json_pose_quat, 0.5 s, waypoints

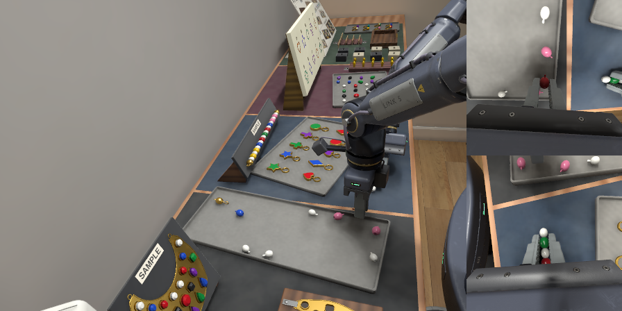R 350 -46 856, -3 57 -82, 100 4 0, 15. L 344 99 890, 0 -1 -100, 0 -100 1, 15. Base. Camera 205 719 1440, 49 -69 -53, -85 -50 -14
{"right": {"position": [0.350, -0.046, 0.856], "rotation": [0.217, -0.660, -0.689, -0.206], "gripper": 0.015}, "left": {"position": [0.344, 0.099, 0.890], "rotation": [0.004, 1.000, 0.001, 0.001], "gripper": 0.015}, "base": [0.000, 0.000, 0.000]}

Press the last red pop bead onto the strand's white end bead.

{"right": {"rotation": [0.215, -0.660, -0.689, -0.209], "gripper": 0.000}, "left": {"position": [0.345, 0.061, 0.890], "rotation": [0.007, 0.936, -0.353, 0.004], "gripper": 0.000}}
